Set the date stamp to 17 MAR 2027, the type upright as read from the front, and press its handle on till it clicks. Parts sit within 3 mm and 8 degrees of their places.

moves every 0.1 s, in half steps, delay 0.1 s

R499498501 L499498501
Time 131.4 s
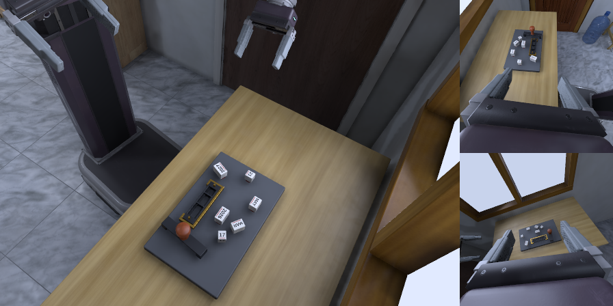C555 R452585351571549449438508422094e397492402 L522634407466562429417516554094e518534458

B501496505
B505485517
B511471533
B517460547
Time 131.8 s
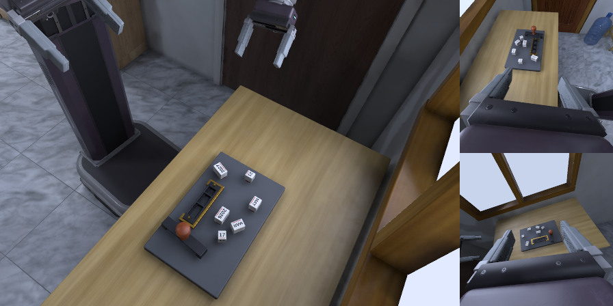C555 R456584349573549453443507418094e398492395 L523634408469561427415516549094e515534458

R493504485 B520452556
B521449560
B520450559
B518456552
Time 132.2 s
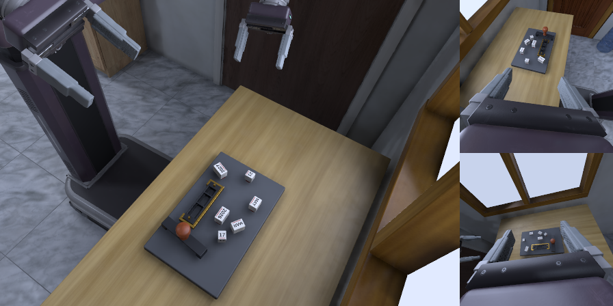C555 R469585332581549469460508409094e403492371 L524634404485562423407516532094e507534454

B514466541
B509479526
B503492510
hold
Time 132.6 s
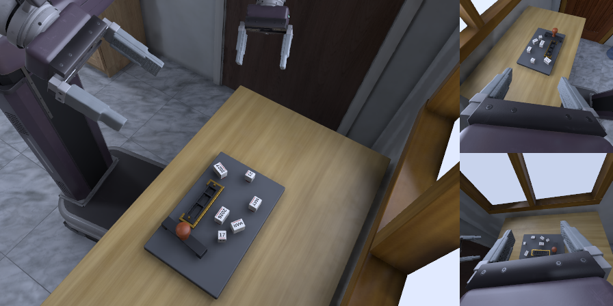C555 R475585328583550474466508406094e407492361 L525634404490562422405516525094e504534452

hold
hold
hold
R501504493
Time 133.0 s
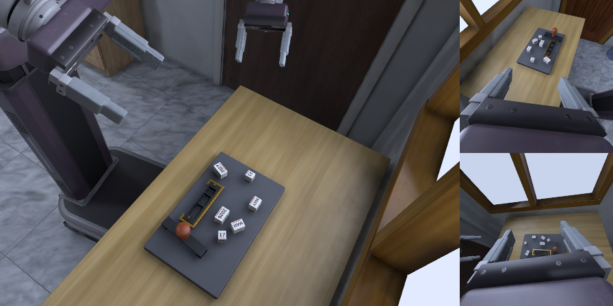C555 R475584330583549474466508406094e407492361 L525634405489562422405516525094e504534452

R504520494502498504500
R511538495501494508500
R521560493501492513500
R526582491503490516500
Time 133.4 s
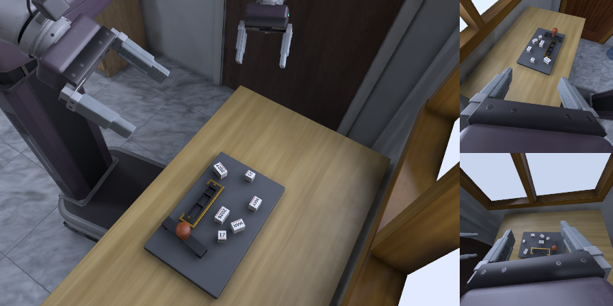C555 R478593328581554477469507405094e416496354 L525634405490562422405516526094e504534452

R530594489502488519500
R533600486503486521500e565564454 Le502500499
R533602486503486521500
R531600486501488522500
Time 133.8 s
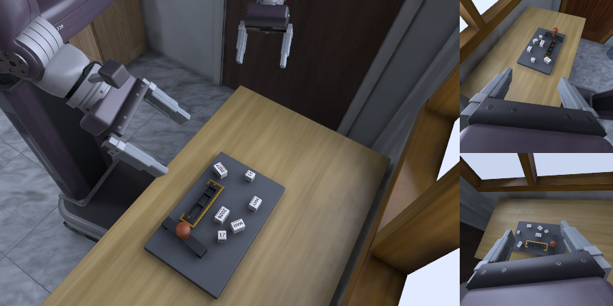C555 R487618324572568487479504402094e431510342 L525634405490562422405516525094e504534452

R532600488501488522500
R532600488501486522460
R531600486500486520460
R533600486500488520463
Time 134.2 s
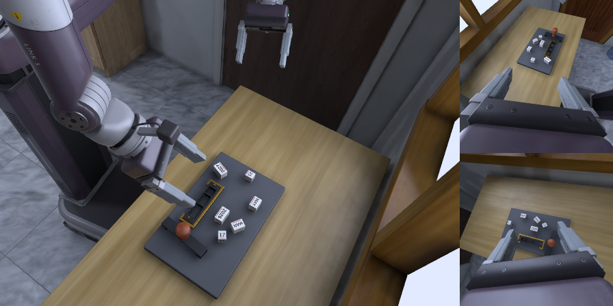C555 R494639322563578494488503401054e444527334 L525634405490562422405516525094e504534452

R534600487498488520500
R532598488498486520500
R531594486498486520500
R529588487499488518500
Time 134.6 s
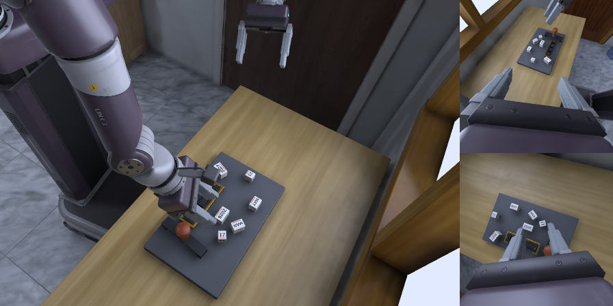C555 R503664318548587501499501400046e455545330 L525634405490562422405516525094e504534452

R524570490497492514500
R516548491498494510500
R508526494498496505500
R504510498
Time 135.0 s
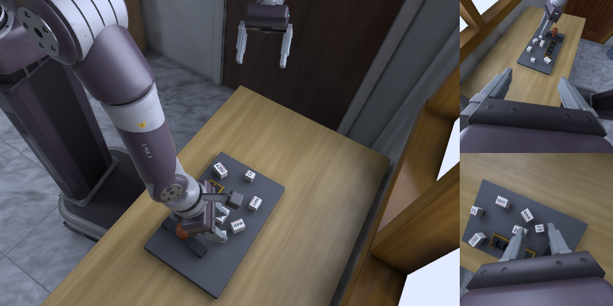C555 R506674317542591502503501400046e460556329 L525634405490562422405516526094e504534452

R500502500
R498498501500500500500
hold
hold
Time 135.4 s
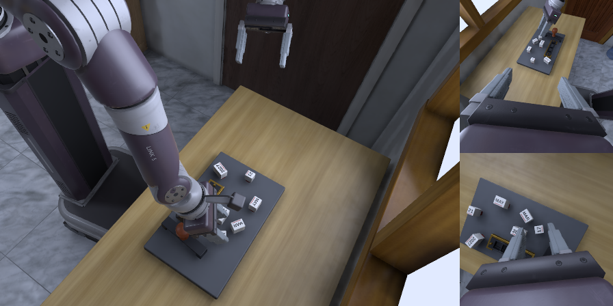C555 R507674317542591502503500400046e461557329 L525634405489562422405516526094e504534452

R498500501
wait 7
R496496502
hold
hold
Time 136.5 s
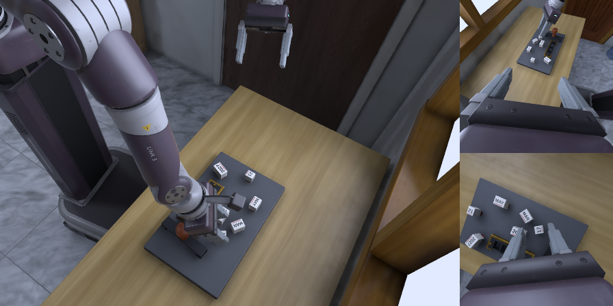C555 R507674317542591502503500400046e461557329 L525634405489562422405516526094e504534452

R496498502
hold
R498498501500500500485
hold
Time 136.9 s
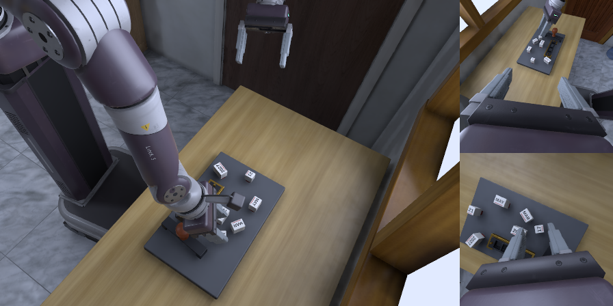C555 R506674317542591502503500400031e461557329 L525634405489562422405516526094e504534452

hold
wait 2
R498502501
R499506498
R498514496
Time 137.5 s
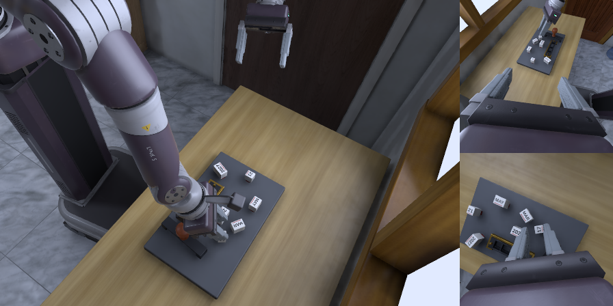C555 R507675317542591502503500400031e461557329 L525634405489562422405516526094e504534452

R498522496
R499524498
R497524499
R498518501
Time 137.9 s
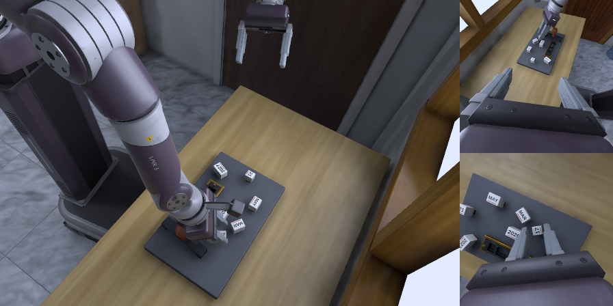C555 R507680316542591502503501400031e461563328 L525634405489562422405516526094e504534452

R498510501
R498504501
R498500501
hold
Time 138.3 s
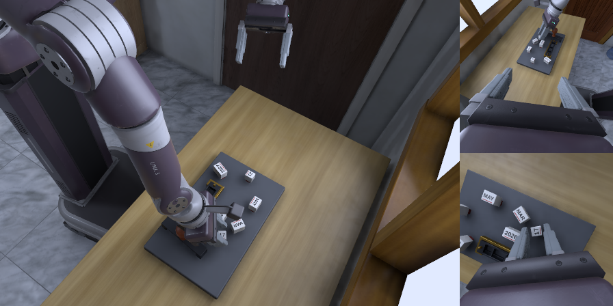C555 R507682316542591502503500400031e461565328 L525634405489562422405516526094e504534452

hold
R498498501499500498469
hold
hold
hold
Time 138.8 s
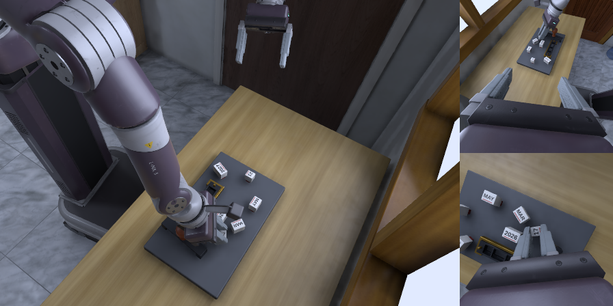C555 R507682316543590502503500400019e461565328 L525634405489562422405516526094e504534452

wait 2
R498490501
R496480502502500499500
R497468503503502501500
R498460505502506504500
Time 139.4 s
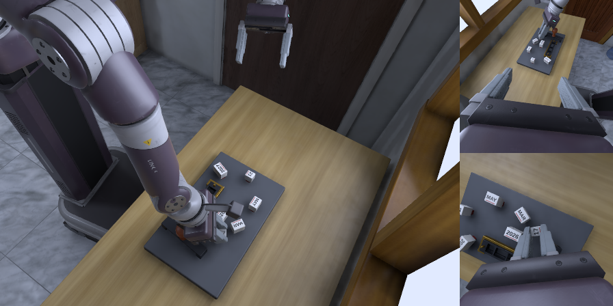C555 R507678316543590502503501400019e461561328 L525634405489562422405516526094e504534452

R495460509503516507500
R497464512506526508500
R497478519506538513500
R495490524507550516500
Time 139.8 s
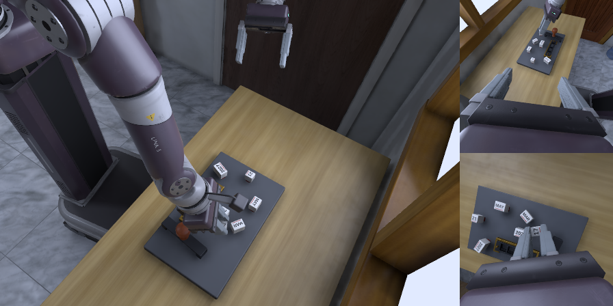C555 R506671319536593498483504402019e463553333 L525634405489562422405516526094e504534452

R494496527505558517500
R492500527504562518500
R490500528502564514500
R489500529501564513500
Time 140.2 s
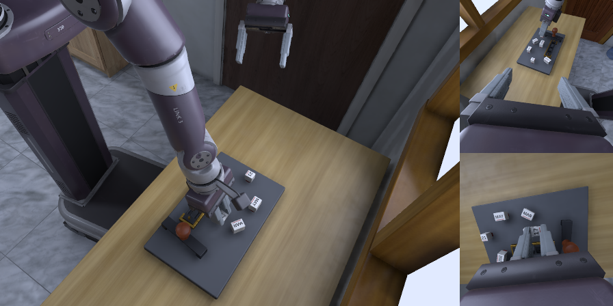C555 R505671325519597486434502425019e467551342 L525634405489562422405516526094e504534452

R487500530499564512500
R488500532495564509500
R489500531492564508500
R489498529492566506500
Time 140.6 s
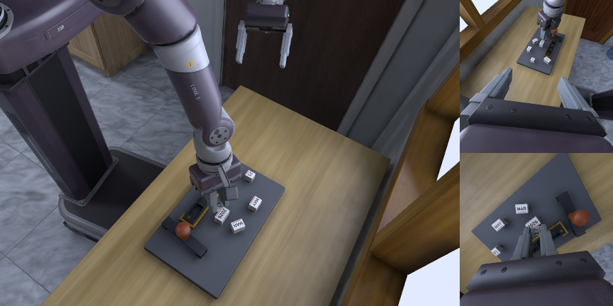C555 R504671331505597478409496460019e469553352 L525634405489562422405516526094e504534452

R487498530488564503500
R488498532486564502500
R488498533485564500500
R488500533484562498500
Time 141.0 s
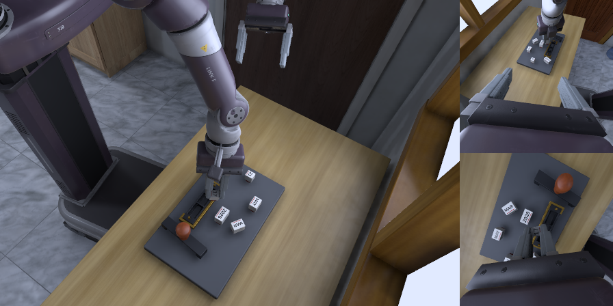C555 R501671340489594469401494515019e471557361 L525634405489562422405516526094e504534452

R489502531484558498500
R490506526486552497500
R492512521488538497500
R493516514492526497500
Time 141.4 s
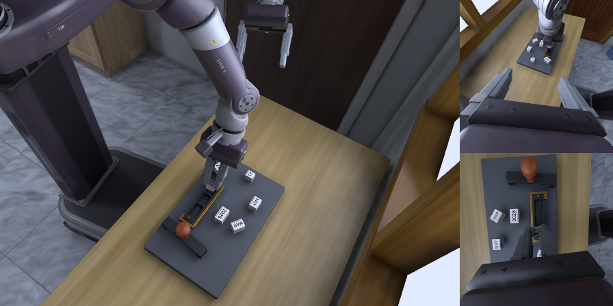C555 R500673345479591465412498547019e472563367 L525634405489562422405516526094e504534452

R495516509497514497500
R497514503497506499500
R497508499
hold
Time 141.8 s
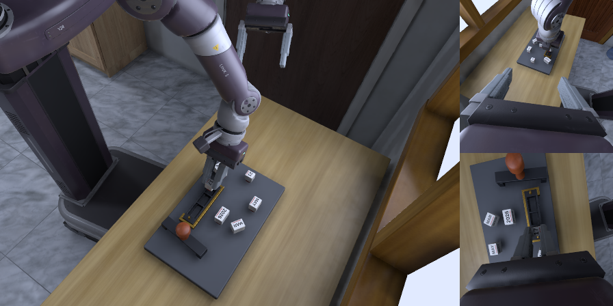C555 R499676346477591464415500553019e472567368 L525634405489562422405516526094e504534452

hold
R498498501
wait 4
R497500497
hold
hold
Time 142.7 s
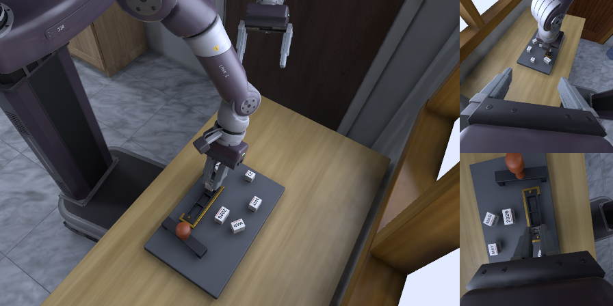C555 R499676346478591464415500553019e472567368 L525634405489562422405516526094e504534452

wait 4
R497500499
R499504498
R499508498
R497508499
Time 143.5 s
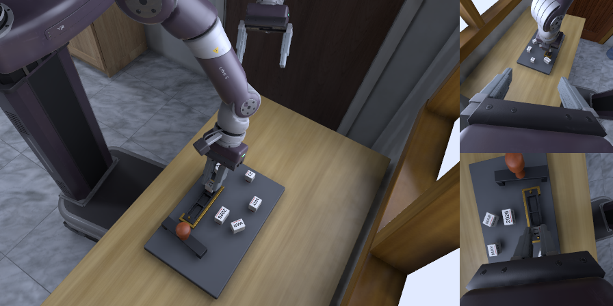C555 R499678346478591464415500553019e473568368 L525634405489562422405516526094e504534452

R497508499
R497510499
R498510501
R498508501
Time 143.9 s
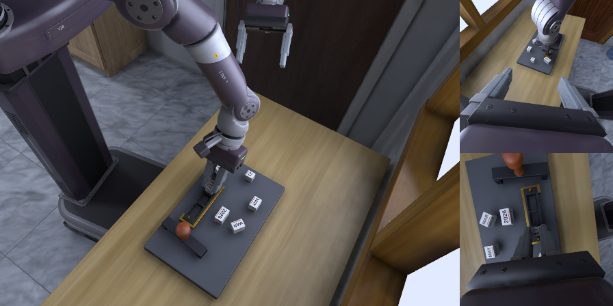C555 R500680346478591464415500553019e472571368 L525634405489562422405516526094e504534452

R496508500
R496510500
R497508499
hold
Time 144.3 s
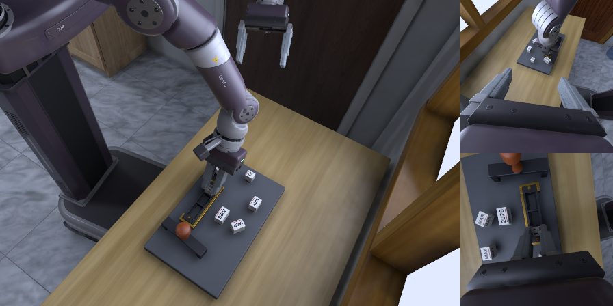C555 R499682346478591464415500553019e472573368 L525634405489562422405516526094e504534452

R497498499
hold
hold
hold
hold
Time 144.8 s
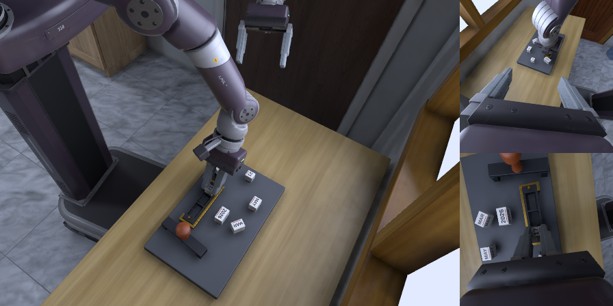C555 R499682346478591464415500553019e472573368 L525634405489562422405516526094e504534452

hold
R498498501500500500512
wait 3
R497496499
R497488499
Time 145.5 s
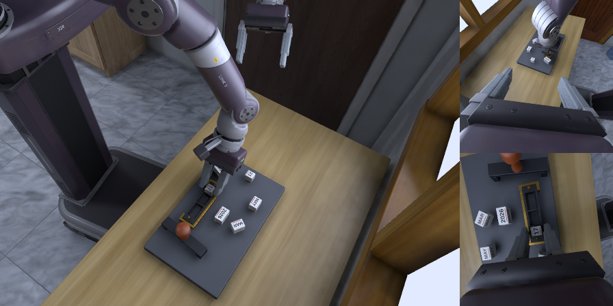C555 R499682346478591464415500553031e472573368 L525634405489562422405516526094e504534452

R498478501500496500500
R499470503500490500500
R500468504498482501500
R502470510495468502500
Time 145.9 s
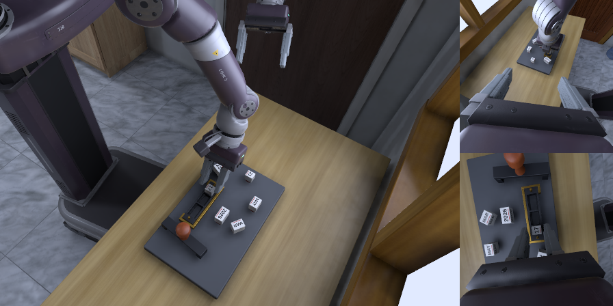C555 R500676347481591462411500546031e472566369 L525634405489562422405516526094e504534452

R505478515493456503500
R509486520490446502500
R510492522489440500515
R510496522489438500500
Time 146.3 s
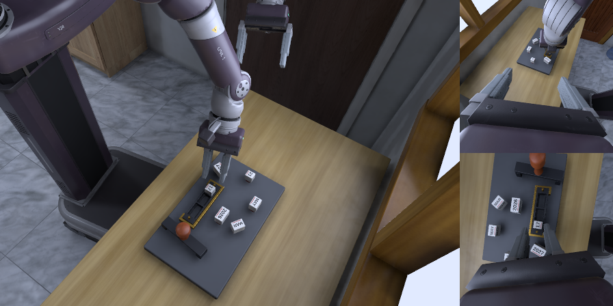C555 R502673351497587451400501507039e470562377 L525634405489562422405516526094e504534452

R508496523488440499500
R508496523490442498500
R508498523492444497500
R506498519493452494500
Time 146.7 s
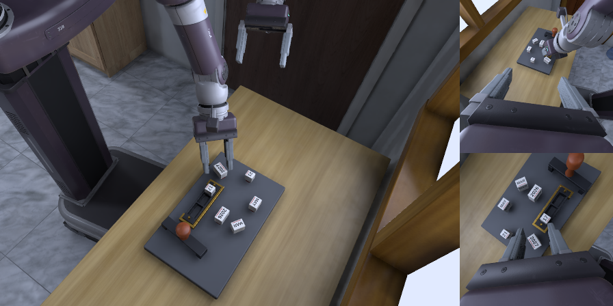C555 R504673356518583448405500468046e466561382 L525634405489562422405516526094e504534452

R505496515494460496500
R503498512495470498500
R501498508497480497500
R502498504499488498500
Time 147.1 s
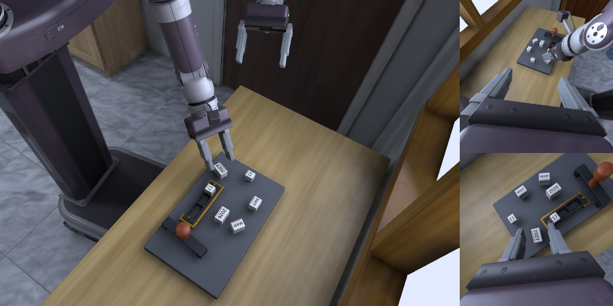C555 R505672359535580452419501442046e462561383 L525634405489562422405516526094e504534452

R498498501
R497498499
hold
hold
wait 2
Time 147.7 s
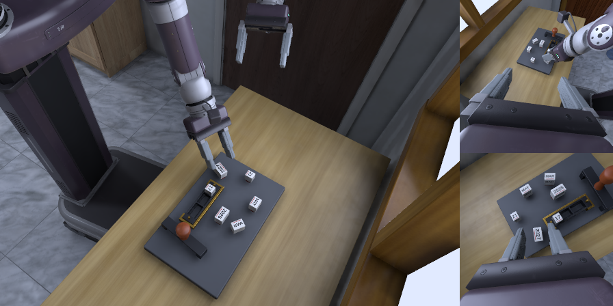C555 R505672360536580452420501440046e462561383 L525634405489562422405516526094e504534452

hold
R497512499
R497524499500500500485
R498530501
R498530501
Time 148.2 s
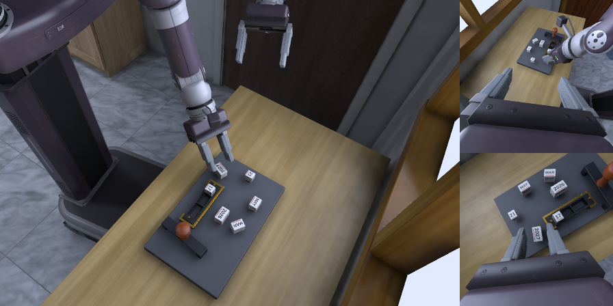C555 R505678360536580452420500441031e462565383 L525634405489562422405516526094e504534452

R497524499
R497516499
R497508499501500497500
hold
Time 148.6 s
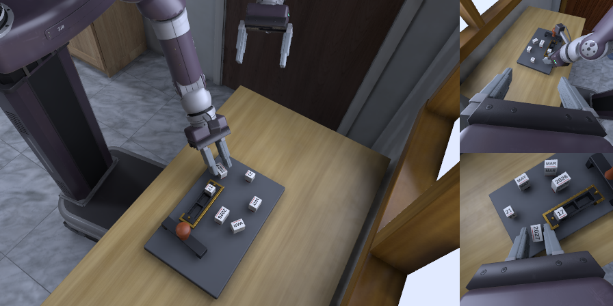C555 R505682360536580452419501441031e462570383 L525634405489562422405516526094e504534452

hold
hold
R498498501500500500469
hold
hold
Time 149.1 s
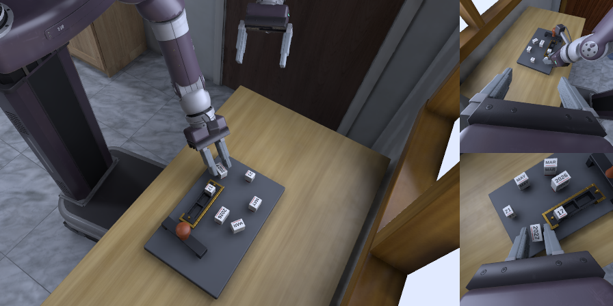C555 R505681360536580452419501441019e462570383 L525634405489562422405516526094e504534452

hold
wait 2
R497492499
R497484499
R497472499501498502500
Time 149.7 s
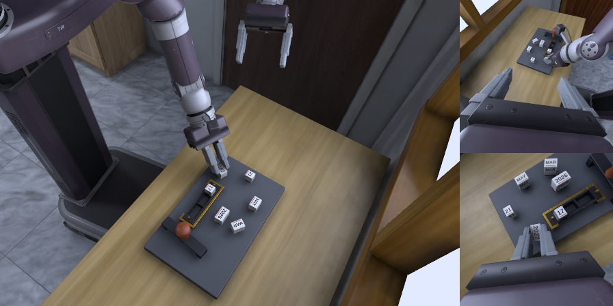C555 R505680360536580452420501441019e462568383 L525634405489562422405516526094e504534452

R498460496502496504500
R496456491503490507500
R494458485506482513500
R491468480511470519500
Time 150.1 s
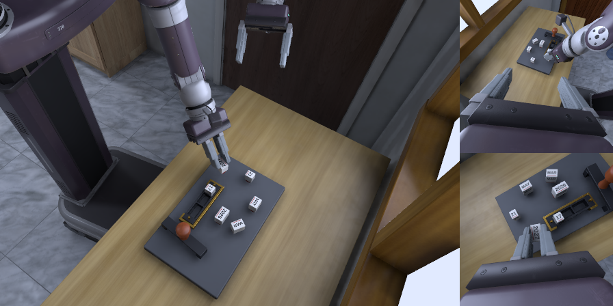C555 R505672359536583456424499435019e462557380 L525634405489562422405516526094e504534452

R491478474513460525500
R489486470516452526500
R487492471517446523500
R485496470519442518500
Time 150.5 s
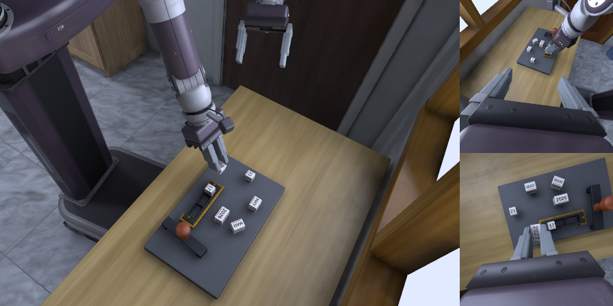C555 R503668352530593480455495411019e461549366 L525634405489562422405516526094e504534452

R485496470519442514500
R484496472517442508500
R482498473516444502500
R484500474515446495500
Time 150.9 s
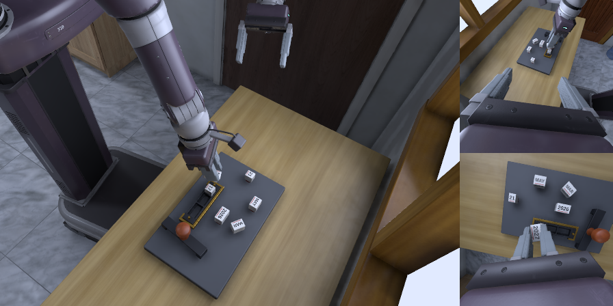C555 R500668346527596505498506400019e451552353 L525634405489562422405516526094e504534452

R485500476514448492500
R486500478513448490500
R484502479511450486500
R484504479512450482500
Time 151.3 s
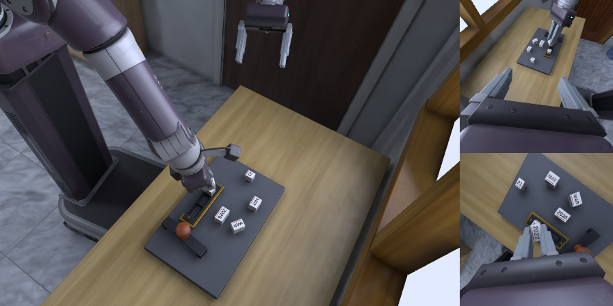C555 R497668340528593525538514408019e443559345 L525634405489562422405516526094e504534452

R484502479510450478500
R483504477507452477500
R481508478507454475500
R483514481505458476500
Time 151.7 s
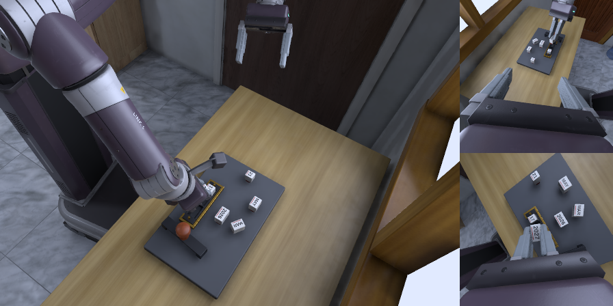C555 R494669336531586540567511427019e439567337 L525634405490562422405516526094e504534452

R486518484503466477500
R491524489502476484500e506530473
R493526494500486489500
R495522498499492494500
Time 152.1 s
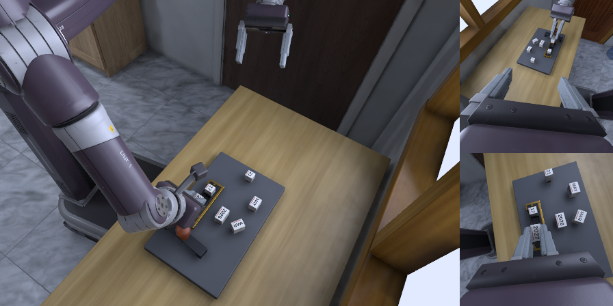C555 R491674332532580550583501445019e439575332 L525634405490562422405516525094e504534452

R497514499
R498508501
hold
R498500501
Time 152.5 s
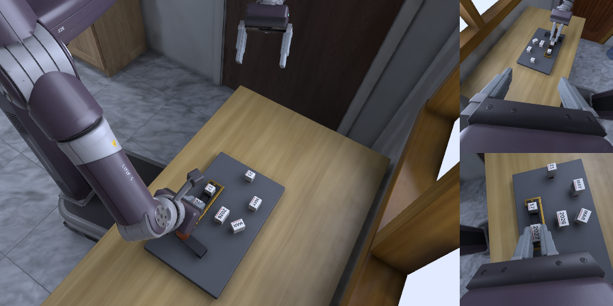C555 R491677332532580551585499447019e439577331 L525634405489562422405516526094e504534452

hold
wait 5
R498500501
R498502501
R498506501
